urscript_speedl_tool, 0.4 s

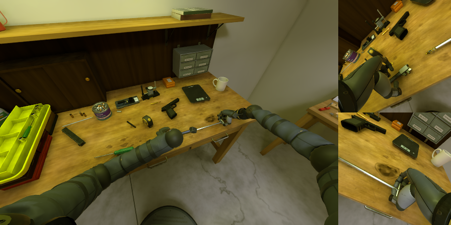R 342 620 501, -18 98 -7, -35 0 93, 0, tips 20 36 105, 19 54 107, 7 45 62, -10 43 56, -22 42 51. L -7 595 353, 0 100 0, 38 0 -93, 19, tips 17 -23 107, 17 -71 107, 6 -43 74, -10 -40 65, -21 -39 59. Head 3 46. Camera 614, 0 72 69, 100 0 0

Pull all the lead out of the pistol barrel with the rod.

speedl(in_tool([-0.157, 0.009, -0.028, 0.01, -0.21, -0.04]), a=5) # right
rq_move(254) # right
set_thumb([0.004, 0.001, 0.001]) # right
set_index([0.000, 0.000, 0.000]) # right
set_middle([0.000, 0.000, 0.000]) # right
set_ring([0.000, 0.000, 0.000]) # right
set_little([0.000, 0.000, 0.000]) # right
speedl(in_tool([-0.005, 0.000, 0.005, -0.01, 0.00, -0.01]), a=5) # left
rq_move(205) # left
set_thumb([0.000, 0.000, 0.000]) # left
set_index([0.000, 0.000, 0.000]) # left
set_middle([0.000, 0.000, 0.000]) # left
set_ring([0.000, 0.000, 0.000]) # left
set_little([0.000, 0.000, 0.000]) # left
set_head([0.00, 0.00])
